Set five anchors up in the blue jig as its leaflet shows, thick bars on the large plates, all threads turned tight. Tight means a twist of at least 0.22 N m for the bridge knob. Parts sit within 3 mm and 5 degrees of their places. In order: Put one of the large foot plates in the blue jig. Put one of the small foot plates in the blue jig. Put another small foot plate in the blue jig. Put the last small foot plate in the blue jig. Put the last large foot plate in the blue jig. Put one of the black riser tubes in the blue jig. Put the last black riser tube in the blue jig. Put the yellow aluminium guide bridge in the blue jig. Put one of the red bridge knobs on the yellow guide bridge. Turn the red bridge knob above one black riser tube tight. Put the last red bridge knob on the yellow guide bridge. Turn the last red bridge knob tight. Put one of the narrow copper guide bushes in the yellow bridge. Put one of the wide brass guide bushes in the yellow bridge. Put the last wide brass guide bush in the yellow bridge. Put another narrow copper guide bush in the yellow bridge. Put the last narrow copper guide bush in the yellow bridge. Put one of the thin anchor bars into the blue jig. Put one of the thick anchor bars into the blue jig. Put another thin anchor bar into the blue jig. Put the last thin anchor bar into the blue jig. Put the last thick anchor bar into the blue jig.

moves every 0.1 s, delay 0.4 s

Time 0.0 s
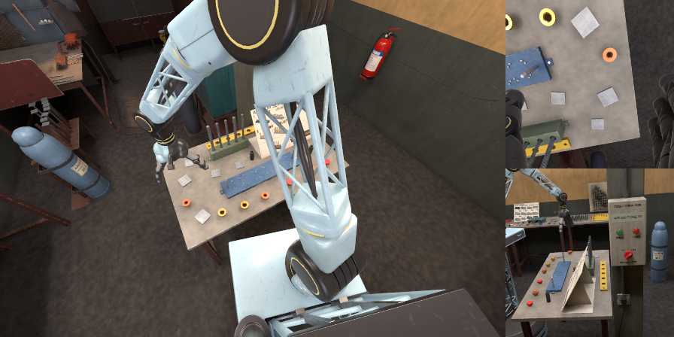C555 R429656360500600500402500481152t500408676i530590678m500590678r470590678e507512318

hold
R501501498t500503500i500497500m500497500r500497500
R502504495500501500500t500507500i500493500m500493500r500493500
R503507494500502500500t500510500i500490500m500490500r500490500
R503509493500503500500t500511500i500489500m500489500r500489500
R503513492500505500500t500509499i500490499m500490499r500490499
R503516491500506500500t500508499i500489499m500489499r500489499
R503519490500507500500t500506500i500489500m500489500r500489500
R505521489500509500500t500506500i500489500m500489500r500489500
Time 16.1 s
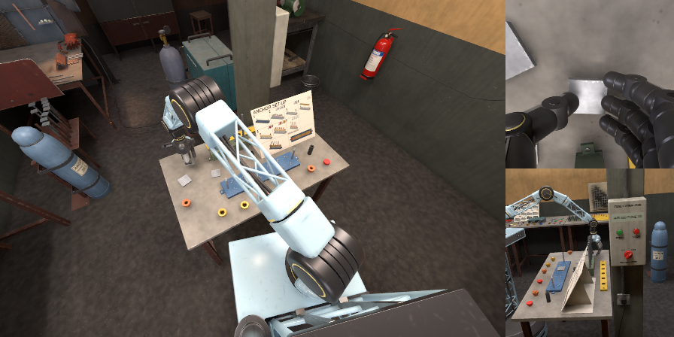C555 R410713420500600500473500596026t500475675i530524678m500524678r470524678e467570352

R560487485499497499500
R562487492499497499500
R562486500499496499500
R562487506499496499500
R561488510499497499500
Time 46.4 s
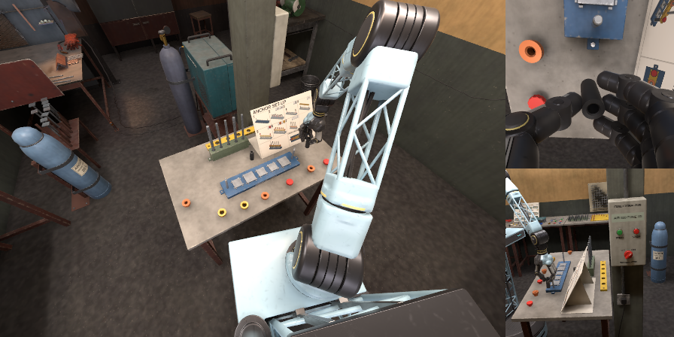C555 R581688434500600501453499588021t500480674i530517676m500524679r470516676e570534355

hold
hold
R500500500
hold
hold
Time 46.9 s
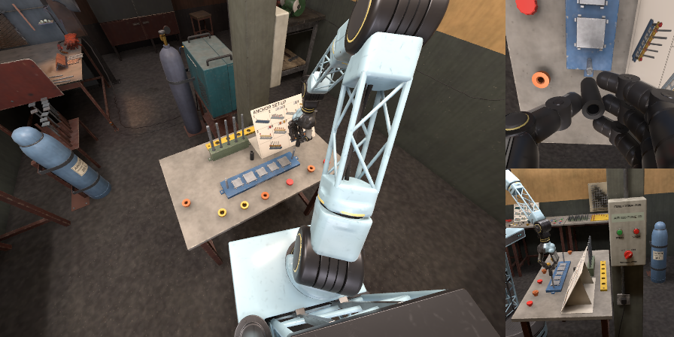C555 R566678427501600501453500588021t500480674i530516676m500524679r470516676e561525347

R499500499500500501500
R497501498501500501500
R496502497502500501500
R495502496503500501500m500488496
R495502496503500502500
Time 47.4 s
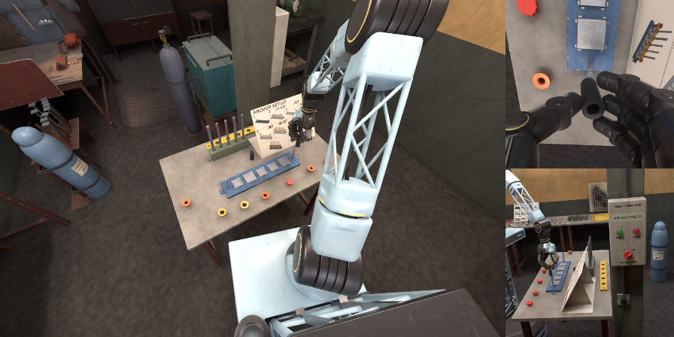C555 R566678427500600500453500588021t500480674i530516676m500524679r470516676e561525348

R496503496503500502500
R497504498
R497504498501500501500
R498504499
R500504499
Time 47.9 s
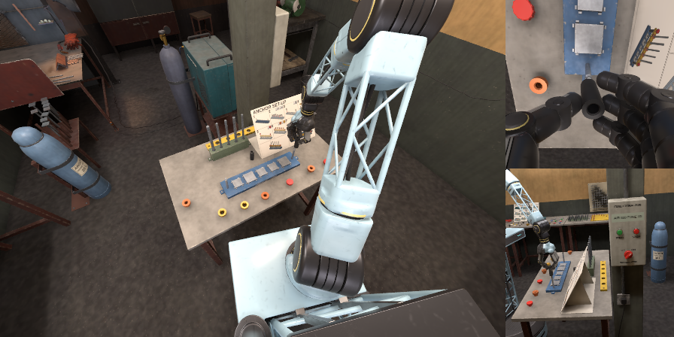C555 R564680426498600504453496588021t500480674i530516676m500524679r470516676e562524346

R500505500
R500506500
R500504500
hold
hold
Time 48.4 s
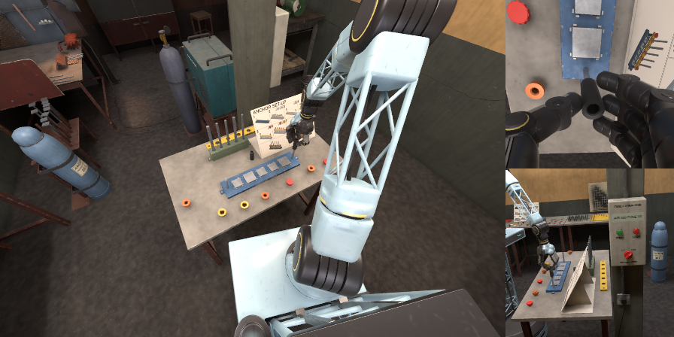C555 R563682425497600506453493588021t500480675i530516676m500524679r470516676e563525347

R500503500
R500510500
R500520500
R500527500
R500531500
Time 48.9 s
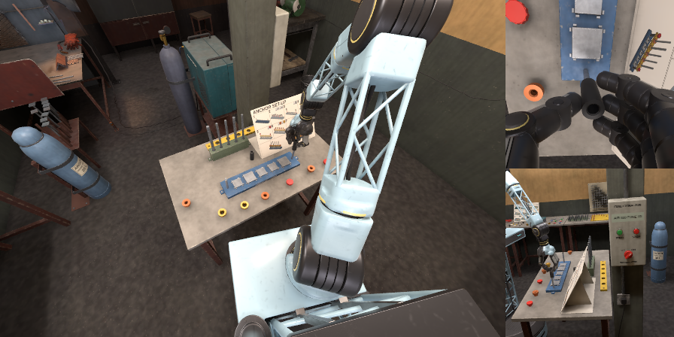C555 R563684425497600506453493588021t500480675i530516676m500524679r470516676e563526348

R500532499
R499529500501500500500
R499523500
R499515500
R500508500
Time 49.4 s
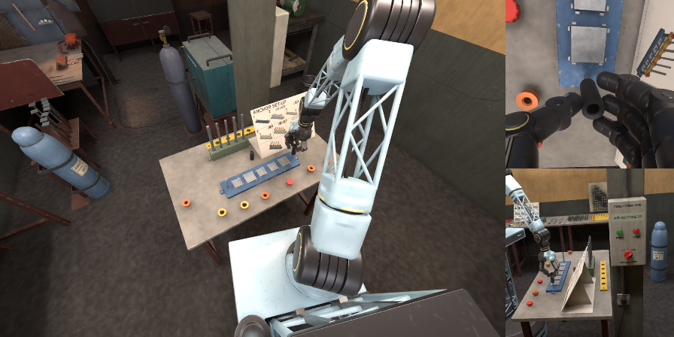C555 R563694425497600506453493588021t500480675i530516676m500524679r470516676e564532355

R500503500
hold
hold
Rt500503499m500494498
Rt500500501m500499500
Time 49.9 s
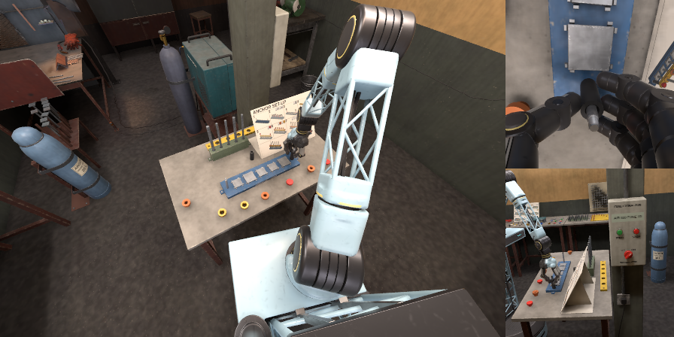C555 R563706425497600506453493588020t500479675i530516676m500523678r470516676e565539361

Rt500499500i500501500m500501500r500501500
R500499500
R500490500t500499499i500502500m500501500r500502500
R499480499i500502500m500501500r500502500
R495472500t500495499i500506500m500505499r500506500
R487469501t500491500i500511501m500508500r500512501
R471471501499498499500t500487501i500515502m500510500r500515502
R456475499498497499500t500486501i500516501m500511500r500516501
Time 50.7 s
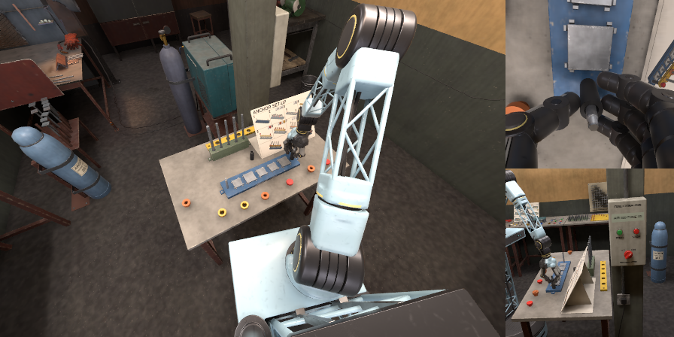C555 R563705425497600506453493588024t500476675i530517676m500524678r470517676e565538360

R447482491498496499500t500486501i500515501m500512500r500515501
R445489482498496499500t500487501i500513500m500511500r500513501
R446495476498495499500t500492500r500509500
R447499477498495499500t500495500r500505500
R450501489498496499500
